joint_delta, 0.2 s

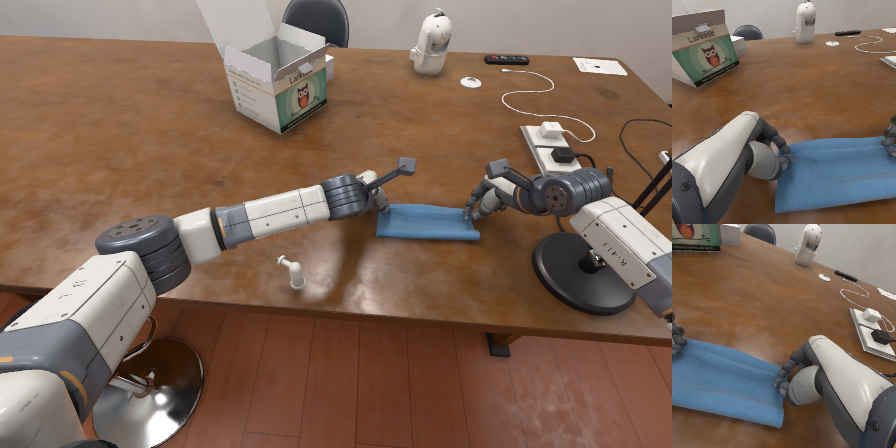R joints 42 51 -45 85 -123 52 -142, 548 -235 19, 1 32 -95, 99 -12 -2, 0, tips 16 38 123, 16 54 124, 7 44 65, -10 42 58, -22 41 53. L joints 60 17 -79 82 25 -55 101, 550 -63 19, 11 -51 -85, -97 -24 2, 0, tips 16 -40 123, 16 -55 124, 7 -44 64, -10 -42 57, -22 -41 52. Torso joints 480. Camera 115 6 514, 61 5 -79, 8 -100 0

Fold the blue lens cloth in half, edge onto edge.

R500499500499500499499500t499497501i499503501m500500504r500499503l501499502 L499499500496499502499500t500502500i500498500m500501503r500501503l501501502
